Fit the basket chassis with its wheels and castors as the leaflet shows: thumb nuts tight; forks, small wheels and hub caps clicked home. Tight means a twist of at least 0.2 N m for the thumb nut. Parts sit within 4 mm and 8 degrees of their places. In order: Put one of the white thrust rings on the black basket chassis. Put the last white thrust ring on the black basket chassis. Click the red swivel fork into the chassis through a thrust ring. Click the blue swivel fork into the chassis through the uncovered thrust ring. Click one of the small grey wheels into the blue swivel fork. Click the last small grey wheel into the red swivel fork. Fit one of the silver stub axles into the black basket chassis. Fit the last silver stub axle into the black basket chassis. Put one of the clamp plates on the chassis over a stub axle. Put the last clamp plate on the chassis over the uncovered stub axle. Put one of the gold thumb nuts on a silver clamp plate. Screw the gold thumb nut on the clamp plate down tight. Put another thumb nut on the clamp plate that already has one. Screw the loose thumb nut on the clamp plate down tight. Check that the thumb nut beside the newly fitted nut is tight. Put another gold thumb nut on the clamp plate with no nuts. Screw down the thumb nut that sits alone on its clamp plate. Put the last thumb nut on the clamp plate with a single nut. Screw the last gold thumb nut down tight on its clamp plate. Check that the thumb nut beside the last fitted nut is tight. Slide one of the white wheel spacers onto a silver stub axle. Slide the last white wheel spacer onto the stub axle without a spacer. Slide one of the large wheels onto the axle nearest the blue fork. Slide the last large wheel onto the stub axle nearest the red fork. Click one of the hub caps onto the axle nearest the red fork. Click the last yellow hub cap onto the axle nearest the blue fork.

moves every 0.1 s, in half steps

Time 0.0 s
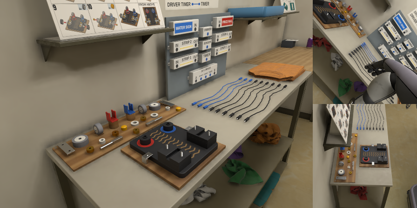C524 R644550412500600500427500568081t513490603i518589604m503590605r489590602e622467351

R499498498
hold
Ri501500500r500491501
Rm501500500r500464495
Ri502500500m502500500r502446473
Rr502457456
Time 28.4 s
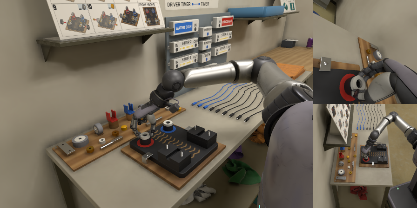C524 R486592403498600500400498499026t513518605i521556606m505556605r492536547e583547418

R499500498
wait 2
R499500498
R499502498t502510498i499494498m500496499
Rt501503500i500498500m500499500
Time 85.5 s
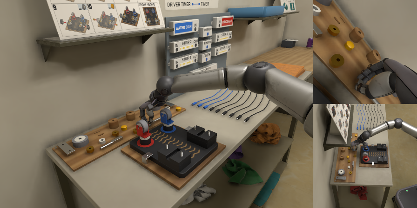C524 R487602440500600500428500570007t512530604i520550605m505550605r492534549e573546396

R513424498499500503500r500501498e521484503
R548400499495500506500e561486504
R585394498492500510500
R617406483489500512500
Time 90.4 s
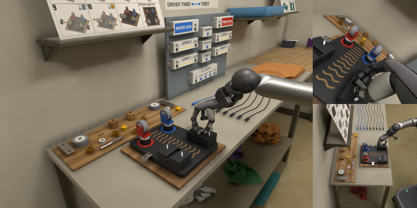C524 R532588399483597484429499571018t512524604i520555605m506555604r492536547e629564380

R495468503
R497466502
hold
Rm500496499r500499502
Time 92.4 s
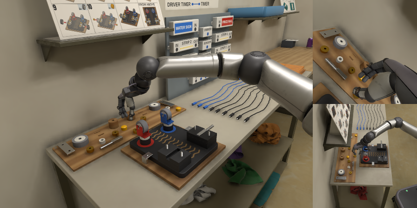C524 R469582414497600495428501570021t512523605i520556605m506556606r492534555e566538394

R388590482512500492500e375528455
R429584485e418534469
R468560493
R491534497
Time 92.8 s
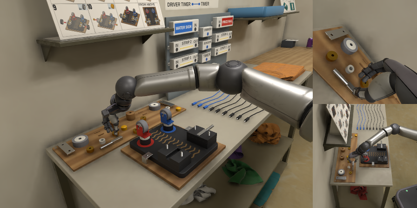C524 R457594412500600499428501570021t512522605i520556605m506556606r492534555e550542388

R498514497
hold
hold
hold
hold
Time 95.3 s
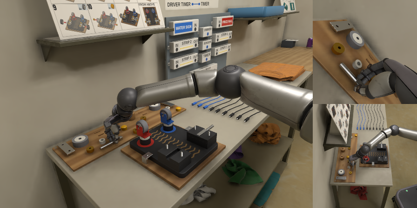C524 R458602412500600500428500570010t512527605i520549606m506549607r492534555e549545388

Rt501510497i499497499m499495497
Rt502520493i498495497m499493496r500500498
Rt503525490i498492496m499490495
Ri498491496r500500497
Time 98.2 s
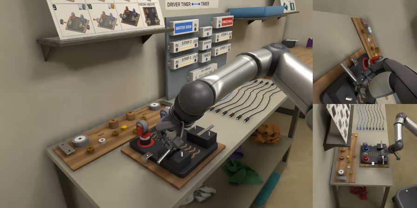C524 R506584373518597519424502565007t512530604i519549605m504548606r491536547e577533395

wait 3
R499498498
R497500499
hold
hold
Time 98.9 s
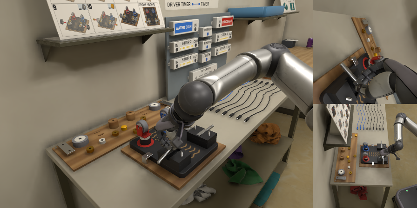C524 R506585373519597518424502565007t512530604i519549605m504548606r491536547e577533395

hold
Rt500521491
hold
hold
R498506497501504502500
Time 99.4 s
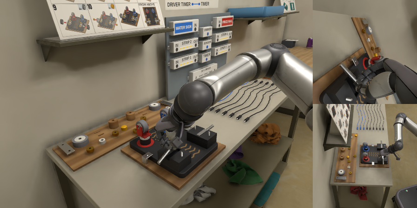C524 R506585374519597518424502565007t511530604i519549605m504549606r491536547e577533395

R498512497502508503500
R499516498
R501516497
R501514497
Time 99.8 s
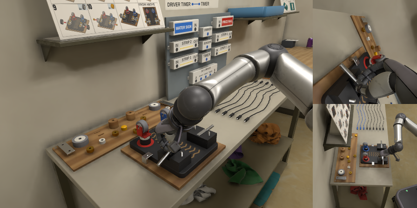C524 R506587374518597519426501568007t511530604i519549605m504549606r491536547e576534395

R501512497
R499508498
R499506498t501516494i499492497m500491496
Rt500505498i500497499m500497498
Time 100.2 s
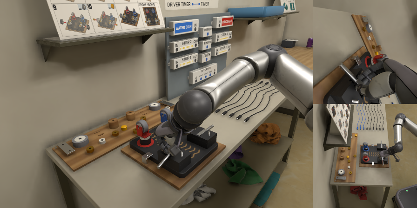C524 R506589373518597519426500568007t511530604i519549605m505549606r491536547e576534395

R501500497t500499500i500501500m500501500
Rt500498500i500503500m500502500
Rt500498500i500504500m500503500
Rt500497500i500505501m500504500
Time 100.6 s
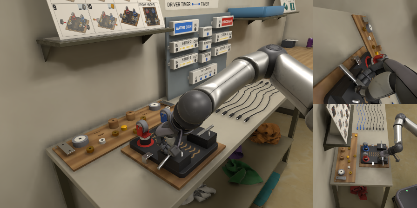C524 R506589373518597519426500568011t511527605i519550605m505551606r491536547e576534395

Ri500505501
hold
Ri500504500
Ri500504500
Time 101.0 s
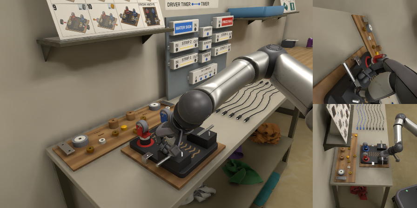C524 R506589373518597519426500568017t511524605i519554605m505554606r491536547e576534395

hold
hold
hold
R499478498
R499460498
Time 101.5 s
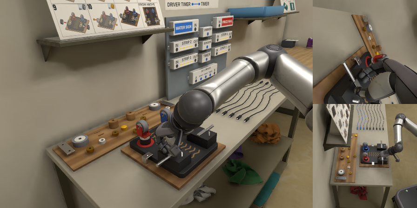C524 R506588373518597519427500568019t511524605i519556605m505554606r491536547e576534395

R499460498i500499501m500501500r500499502
R501472497t501499500i501497501r500499504
Ri501497500r500499504
Rt501500500r501499505
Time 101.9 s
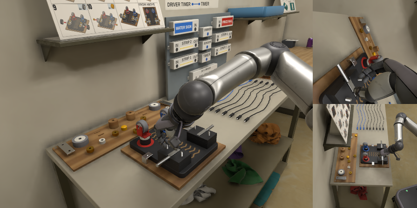C524 R506584373518597519426500568019t511524605i520555606m505555606r491535550e577532394

Rt501500500r501499505
Ri500501500m501499499
Rr500500502
R499490498
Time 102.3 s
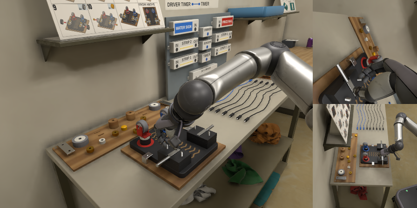C524 R506583373518597519427500568018t512524605i520555605m505554605r492534555e577532394

R499482498
R499480498
hold
hold
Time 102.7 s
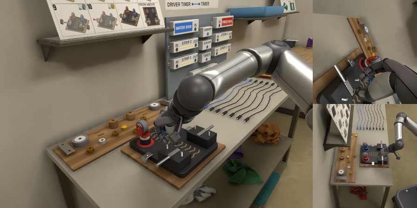C524 R506581373518597519426500568018t512524605i520555605m506554605r492534555e577531394

hold
hold
B501500500
B510498500
B525495500
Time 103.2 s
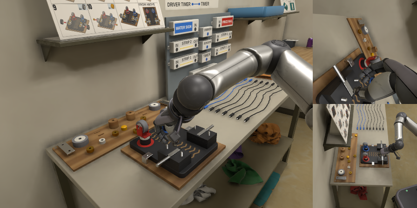C524 R505580374517597519426500568018t512524605i520555605m506554605r492534555e576531395

B539492501
B546491501
B546491501
R502498496 B536493500
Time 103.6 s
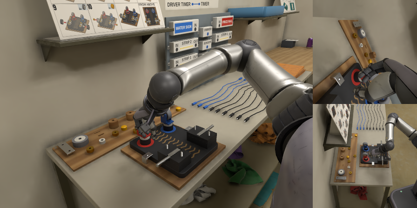C524 R489581385518597518426501568018t512524605i520555605m506554605r492534555e561531405

B520496500
hold
hold
hold
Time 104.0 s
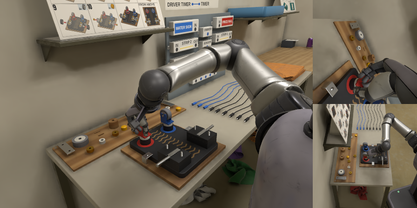C524 R486581387518597519426500568018t512524605i520555605m506554605r492534555e557531408

hold
hold
hold
hold
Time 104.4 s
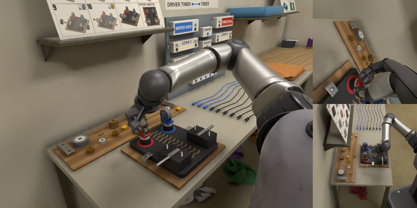C524 R486581388518597519426501568018t512524605i520555605m506554605r492534555e557531408

R486488500498500501500t500498500i500502500m500502500
R470482506t500496500i500504500m500505500
R453486510498500504500i500504500
R443494512496500505500t500497500i500503500
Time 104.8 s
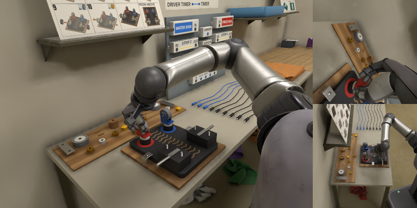C524 R482579389517597518426501568025t512521605i520558605m506558605r492534555e555530408

R436504512495502506500t500496500i500504500m500504500
R432508515495502506500
R432510515495502506500t501495500i500505500m500505500
R432510515495500506500i500503500m500503500
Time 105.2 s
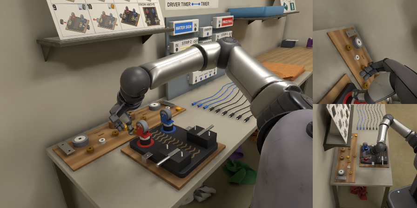C524 R473580390515598515427501568032t512518605i520562605m506562605r492534555e548529406

R434510513496500505500t500494500i500505500m500505500e458508492
R434510513496500505500t500497500i500503500m500503500
R432510515496500508500t500494500i500506500m500506500
R432510515496500508500t500497500i500503500m500503500
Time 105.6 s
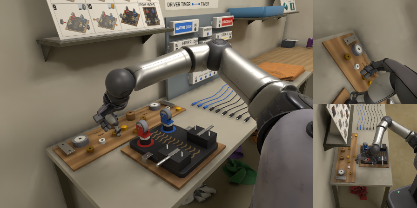C524 R463582393513598512427501568042t513512605i520567606m506567605r492534555e542530405

R432510515495500506500t500494500i500505500m500506500
R434510513495502506500t500497500i500503500m500503500
R434510513495502506500t500494500i500506500m500506500
R434510513t500496500i500504500m500503500
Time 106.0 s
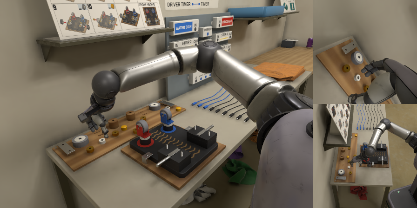C524 R451584395509599509428501569054t512507605i520573606m506573605r492534555e535531402

R432510515497500507500t500494500i500506500m500506500e453516481
R432508515496500508500e455516480
R432510515496500508500t500494500i500505500m500506500e455522480
R434508513495502506500t500495500i500504500
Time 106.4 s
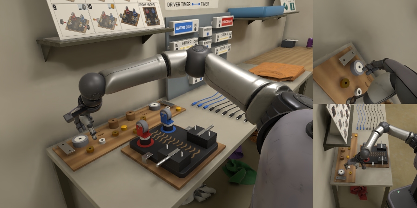C524 R440586398506600506428500569066t512500605i520579606m506579605r492534555e527533399

R433510512495502506500t500494500i500505500m499505500
R434510513495502506500i500504500m499504500
R434510513496500508500t500496499i500504499m500505500
R434510513t500496499i500504499m500505500
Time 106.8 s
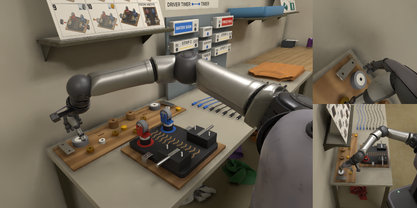C524 R429588400504600503428501570078t512494605i520585605m505585605r492534555e520536394

R436512512497500507500t500495499i500504499m500505500
R440516512496500505500
R454532507
R470542506498500504500
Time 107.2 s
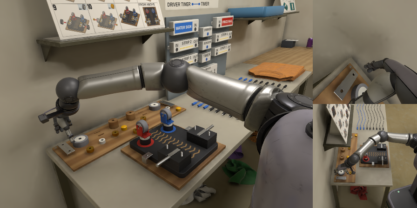C524 R420590402501600500428501570081t512490603i520589604m505589605r492534555e512540388

R484538501
hold
R499508498
hold
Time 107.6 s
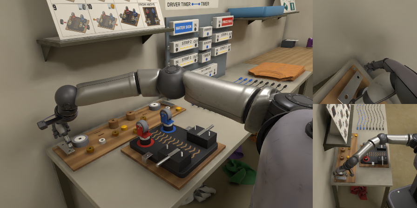C524 R418595402500600500428500570081t512489603i520589604m505589605r492534555e510543386

hold
hold
hold
hold
R502496496
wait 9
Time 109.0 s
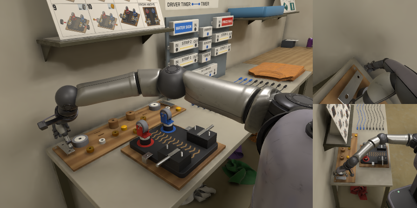C524 R418595402500600500428500570081t512489603i520589604m505589605r492534555e510543386

R502512499500502500500
R502526499e496520501
R502538499
R502538499
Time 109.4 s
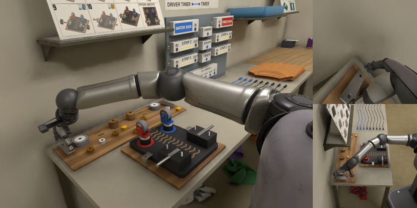C524 R418598402500600500429500570081t512489603i520589604m505589605r492534555e510545386

R502526499
hold
hold
R501500497t500509501i500494501m500496500
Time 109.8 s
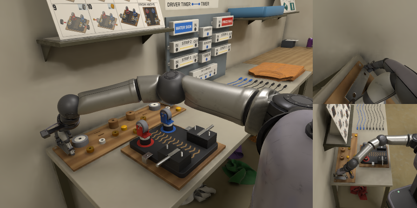C524 R418602403500600500429500570081t512489603i520589604m505589605r492534555e510547386

Rm500495500
Rt500508501i500494500m500495500
Rt500501500i499500500m500495500
Rt500505501i500498501m500498500
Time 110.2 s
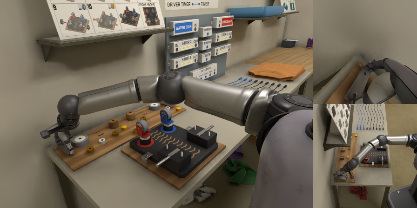C524 R418602403500600500429500570078t512495604i520585605m505585605r492534555e510547386

Rt500510502i500495502m500497501r500500499
Rt500515502i500492502m500495501r500500497
Rt501515501m500494500
Rt501514501i499492501
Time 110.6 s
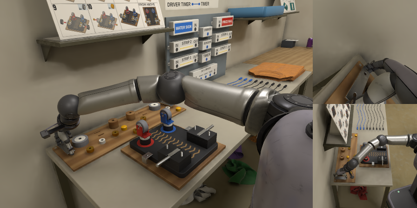C524 R418602403500600500429500570076t512496604i520585605m505585605r492534553e510547386

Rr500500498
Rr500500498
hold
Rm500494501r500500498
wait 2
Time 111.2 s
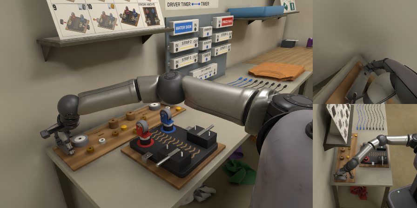C524 R418602403500600500429500570076t512496604i520584605m505585605r492534549e510547386

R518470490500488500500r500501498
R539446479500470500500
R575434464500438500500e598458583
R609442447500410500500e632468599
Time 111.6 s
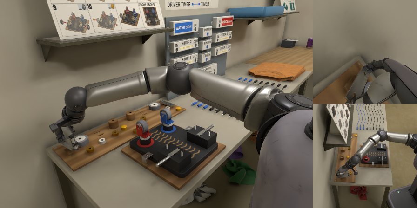C524 R422597400500600500420500561076t512497604i520584605m505585605r492535548e516542392

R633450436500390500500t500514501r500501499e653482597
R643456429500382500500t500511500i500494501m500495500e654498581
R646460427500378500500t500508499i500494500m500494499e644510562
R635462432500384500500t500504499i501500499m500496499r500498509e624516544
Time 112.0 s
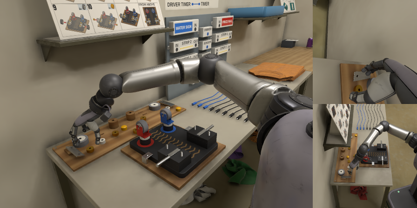C524 R446589390501600501400501497049t513513605i519574606m505576605r492536547e539541406

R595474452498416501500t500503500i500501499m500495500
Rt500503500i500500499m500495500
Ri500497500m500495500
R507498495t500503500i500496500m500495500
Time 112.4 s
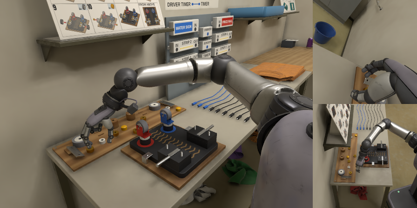C524 R455587386500600500405500470043t513516605i520573605m505570605r492534556e549542410

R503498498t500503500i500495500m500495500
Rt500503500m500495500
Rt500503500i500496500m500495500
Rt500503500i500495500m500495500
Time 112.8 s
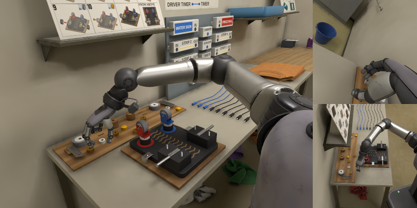C524 R455587386500600500405500469034t513520605i520568605m505564605r492534556e549542410

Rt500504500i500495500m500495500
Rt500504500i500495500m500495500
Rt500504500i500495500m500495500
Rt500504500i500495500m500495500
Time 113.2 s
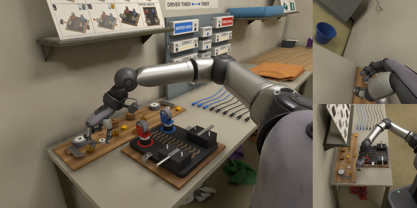C524 R455587386500600500405500469024t513524605i520562605m505558605r492534556e549542410

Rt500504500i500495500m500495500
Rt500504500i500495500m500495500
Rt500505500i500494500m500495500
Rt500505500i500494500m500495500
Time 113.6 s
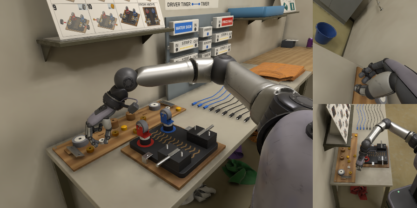C524 R455587386500600500405500469012t513529605i520555606m505552605r492534556e549542410

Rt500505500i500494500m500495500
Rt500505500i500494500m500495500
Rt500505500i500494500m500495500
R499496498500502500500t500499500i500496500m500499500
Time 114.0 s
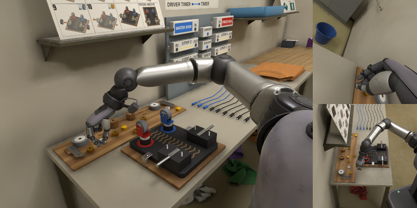C524 R455587386500600500405500469000t513535605i520548606m505546605r492534556e549542410

R496486501500506500500
R489480502498512501500t500494500i500502500m500504500
R483482504498518501500
R480490506497520499500t500495500i500504500m500504500
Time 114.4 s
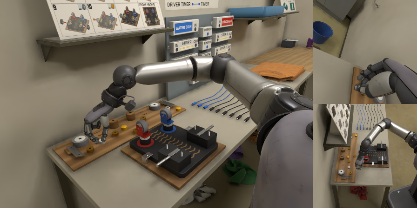C524 R453584386500600499403499476008t513529605i520549606m505549605r492534556e549541409

R478496507497522499500t500496500i500504500m500504500
R478500507496524501500t500496500i500504500m500504500
R478502507496526501500t500496500i500504500m500504500
R478502507496526501500t500496500i500504500m500504500
